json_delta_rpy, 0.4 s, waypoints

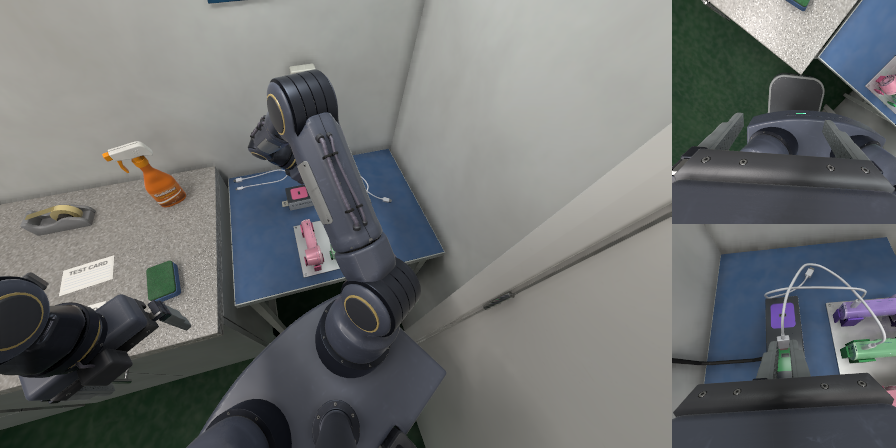R 470 -423 105, -32 -56 -76, -87 50 0, 15. L 252 125 308, 0 0 -100, 2 -100 0, 110. Base. Head -45 58. Camera 21 -49 737, 38 -38 -85, -71 -71 0

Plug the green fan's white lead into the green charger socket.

{"right": {"position": {"x": 3.9, "y": 6.4, "z": -20.7}, "rotation": {"roll": -12.4, "pitch": 6.8, "yaw": -0.8}, "grip": 0.00}, "left": {"position": {"x": 0.1, "y": -0.1, "z": 0.0}, "rotation": {"roll": 0.1, "pitch": 0.0, "yaw": 0.0}}, "base": {"forward": 0.1, "left": 0.0, "turn_left": 0.0}, "head": {"pan": 0.1, "tilt": -0.1}}
